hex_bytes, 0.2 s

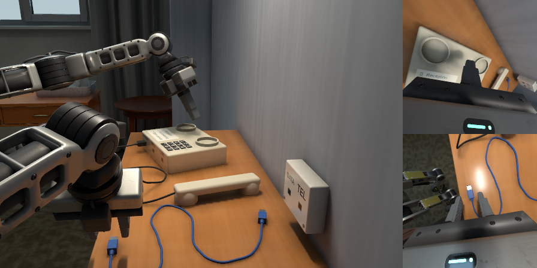R -139 297 458, -6 87 49, 99 0 12, 36. L -17 238 919, 44 88 -16, 54 -40 -74, 0. Base. Camera 347, 0 30 95, 100 0 0

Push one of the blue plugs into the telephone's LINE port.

7C48028EC80D8007EBACC800800800800800800FFF800800800
